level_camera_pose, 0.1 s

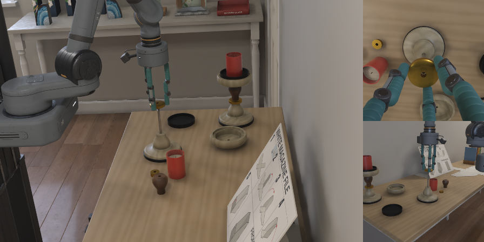R -135 737 1713, 0 100 0, -64 0 77, 47. Base. Camera 931, -3 43 90, 100 7 0
R466684678500600500436500577047 B500500500

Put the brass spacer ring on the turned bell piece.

R466685678500600500436500577038
